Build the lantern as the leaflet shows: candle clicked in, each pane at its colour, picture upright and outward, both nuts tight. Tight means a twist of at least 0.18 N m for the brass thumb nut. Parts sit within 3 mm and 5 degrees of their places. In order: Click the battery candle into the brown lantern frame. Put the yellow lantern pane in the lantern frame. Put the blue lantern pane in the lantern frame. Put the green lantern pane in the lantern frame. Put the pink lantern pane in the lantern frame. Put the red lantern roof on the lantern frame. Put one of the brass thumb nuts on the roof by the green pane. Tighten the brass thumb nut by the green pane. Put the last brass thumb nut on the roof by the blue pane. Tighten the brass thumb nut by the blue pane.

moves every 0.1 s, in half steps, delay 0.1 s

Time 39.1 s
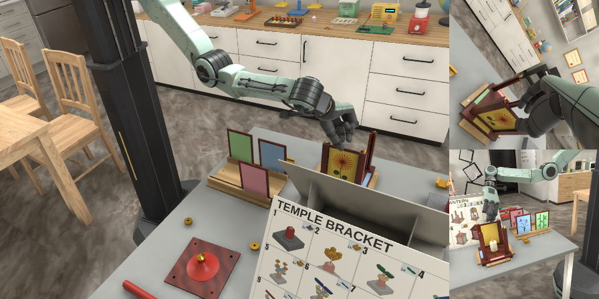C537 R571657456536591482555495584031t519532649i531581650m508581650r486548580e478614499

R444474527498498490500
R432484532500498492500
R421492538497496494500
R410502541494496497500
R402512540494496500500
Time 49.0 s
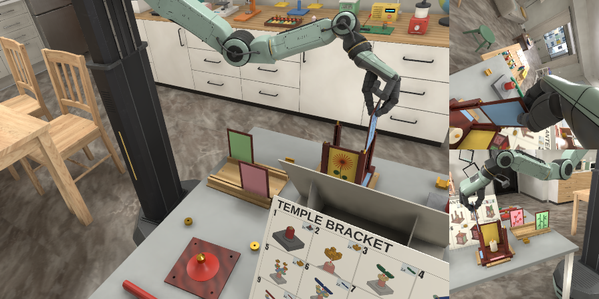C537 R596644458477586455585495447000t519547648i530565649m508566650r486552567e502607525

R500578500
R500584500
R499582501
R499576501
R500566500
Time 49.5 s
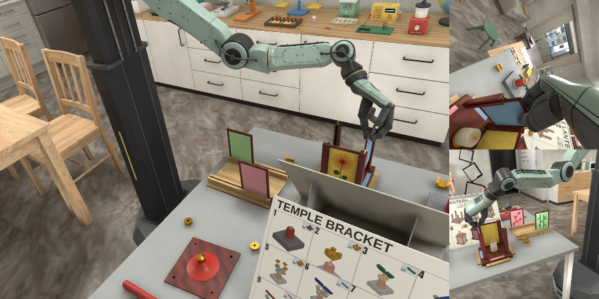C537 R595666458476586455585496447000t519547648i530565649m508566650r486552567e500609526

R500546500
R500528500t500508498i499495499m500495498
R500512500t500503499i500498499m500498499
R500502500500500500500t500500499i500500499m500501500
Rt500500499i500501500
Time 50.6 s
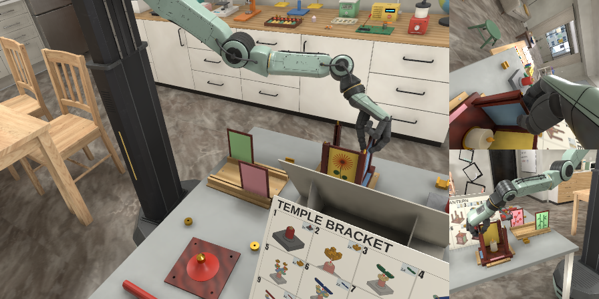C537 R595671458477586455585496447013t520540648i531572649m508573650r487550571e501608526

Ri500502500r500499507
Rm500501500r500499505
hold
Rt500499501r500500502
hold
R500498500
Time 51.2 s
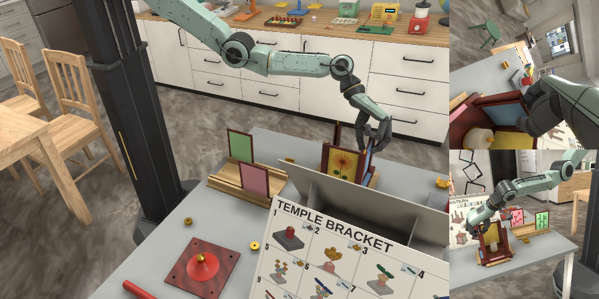C537 R595671458477586455585496447017t519538649i531574649m508574650r487548579e501608526

R500490500e500490500
R500474500e500472500
R500458500e500462500
R499450501e499462501
R499454501e499462501
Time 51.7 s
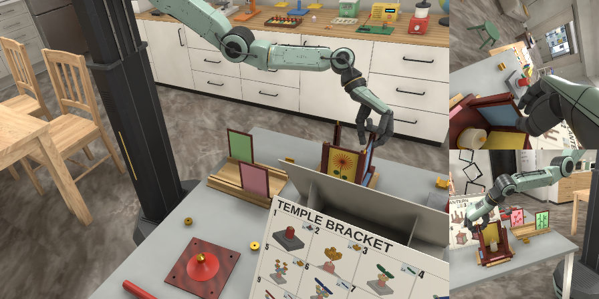C537 R595663458477586455585496447017t519538649i531574649m508574650r487549579e501601526

R500458500e500460500
R500470500e501458499
R499486499e501470499
hold
hold
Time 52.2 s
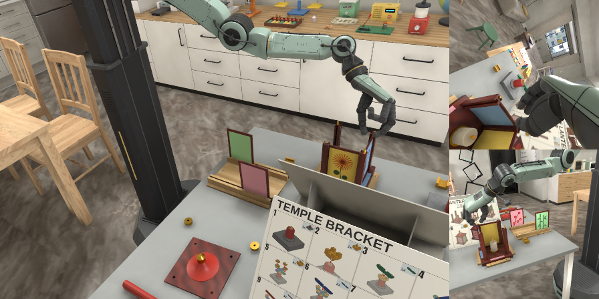C537 R595656458476586455585496447017t519538649i531574649m508574650r487549579e501593526

hold
hold
R497496500503504494500t500499500i500501501m500501500
R493496502507510487500t500495500i500505501m500505500
R485496502509516478500t500492500i500508500m500508500
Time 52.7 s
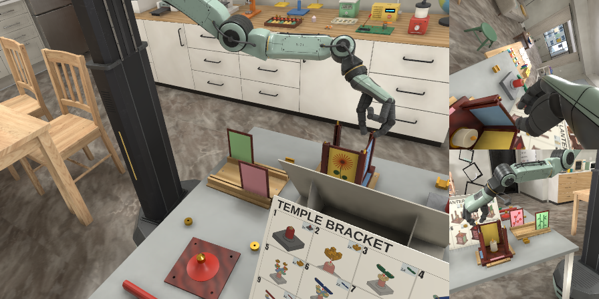C537 R594656459481589459581492443024t519535649i531578650m508578650r487549579e499595526

R476494502510518474500
R466492504512520473500
R458492507512524473500
R447494510510524474500
R438494514510524474500
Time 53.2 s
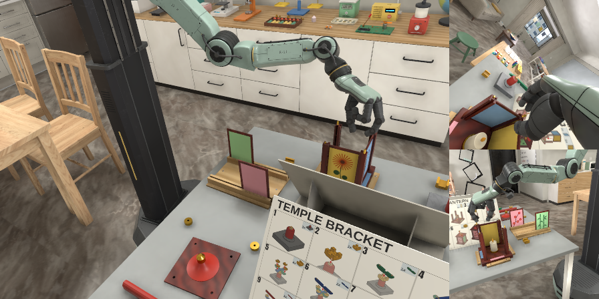C537 R584654461498596471564479426033t519530649i531583650m508582650r487549579e484610529

R428496515509526476500
R420496518508528477500
R410498523508530477500
R405500526506530479500
R401502528505530480500
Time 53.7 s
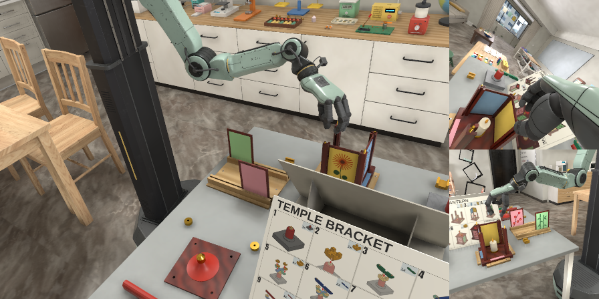C537 R561653468514596476536473411034t519530649i531583650m508582650r487549579e462623538

R398504531506530481500
R395508533508532483500
R395508533507532484500
R398510536507530487500
R399514538508532488500
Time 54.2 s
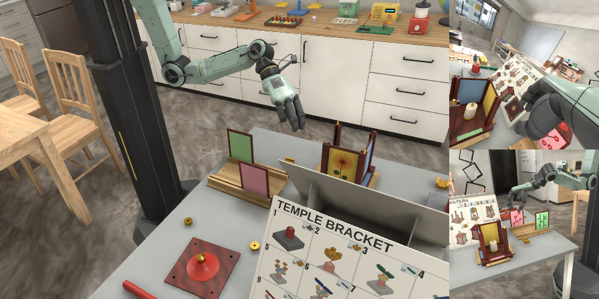C537 R535654477524594477507475404034t519530649i531583650m508582650r487549579e438630549

R399516538510534493500
R401516539511534494500
R405514540513534495500
R410514541514534497500
R415512538516534501500
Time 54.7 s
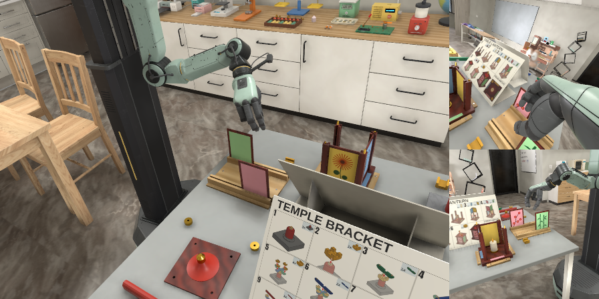C537 R509658488525595479474486405034t519530649i531583650m508582650r487549579e419631555

R425512534517534502500
R439510528519534504500
R453508522517530505500
R471506514513522504500
R486504506510516504500
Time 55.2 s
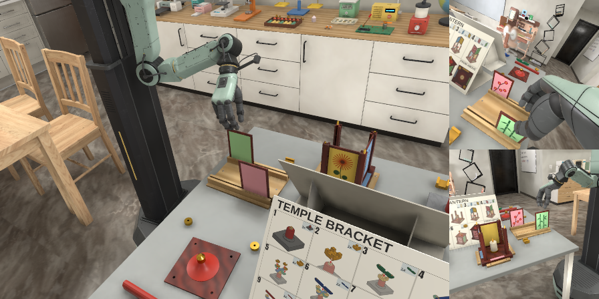C537 R493660495519597487448498414034t519530649i531583650m508582650r487549579e416631556

hold
R500502500503504503500
hold
R500500500500500500500
hold
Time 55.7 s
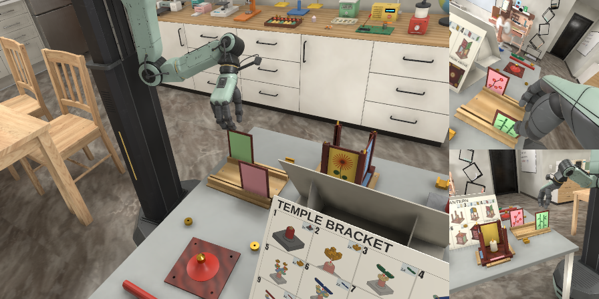C537 R492661496517598489445500417034t519530649i531583650m508582650r487549579e418631556

hold
R501516499
R506534497t500504500i500499500m500498500
R507546496t500507500i500496500m500495500
R508548494i500496500
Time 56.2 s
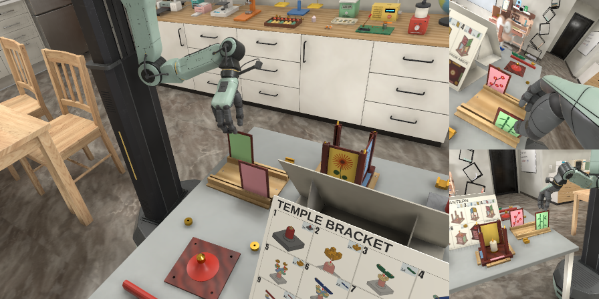C537 R494668495517598489445500417026t519535649i531580650m508579650r487549579e417631556

R507540496i500495500m500495500
R504530498i500501500m500499500
R503516500t501505498i500498499m500498499r500500499
Rt500501500i500499500m500499500r500500501
R500500500t500501500i500500501r500500501
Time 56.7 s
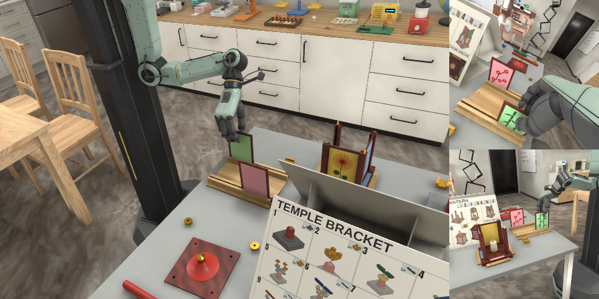C537 R495674494517598488445500417019t520539648i531577650m508576650r487548580e417631556

Rt500504499i500499500m500498499r500500498
Rt500502500i500498500m500498500r500500499
Rt500503500i500495500m500496500r500500501
hold
Rt500503500i500495500m500496500r500500501
Rt500503500i500494500m500496500
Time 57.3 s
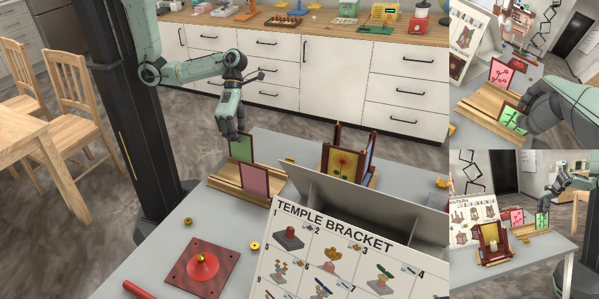C537 R494674494517598489445500417011t520542648i531573650m508571649r487549580e417631556

Rt500503500i500494500m500496500
Rt500503500i500494500m500496500
Rt500503500i500494499m500496500
Rt500499500i500497499m500495500
Rt500504499i499498499m500499499r500500499
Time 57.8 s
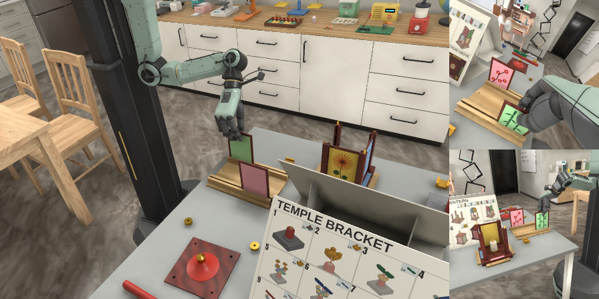C537 R494674494517598488445500417001t520544649i531565650m508565650r487549580e417631556

Rt501510497i499497499m500499498r500500496
Rt501515495i499495498m500497497
Rt501512496r500500496
Ri498493498m500494498r500500497
Rr500500497
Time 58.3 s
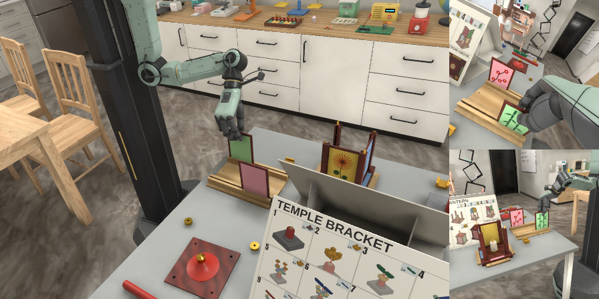C537 R494674494517598488445500417000t520547648i531565650m508566649r487549575e417631556

Rt501511496r500500497
R500496500r500501497
R500476500
R501454499500498500500t501512496i499494498m499496498r500501497
R507442498500490500500
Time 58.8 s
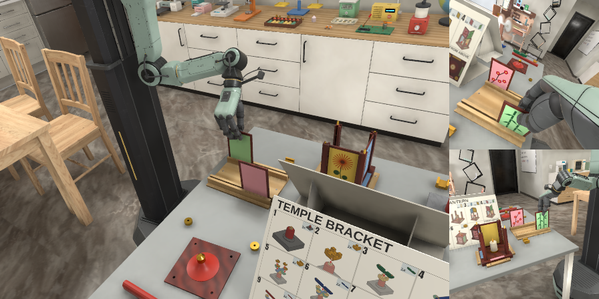C537 R494670494517598488445500417000t520546648i530564650m509565649r487550571e418631556

R514442497500480500500
R528454491500472500500r500501498
R543466486500466500500
R553470484499464501500
R560466482497462500500
